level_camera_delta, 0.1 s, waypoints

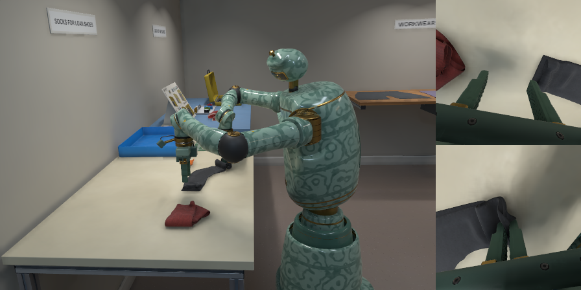R 16 532 1608, -2 100 -2, 88 3 48, 6. L -136 477 1281, 1 100 -1, 6 1 100, 60. Base. Camera 566, -1 27 96, 100 4 0

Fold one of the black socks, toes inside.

R474473483503495496501 L501500500500501500500 B500499500
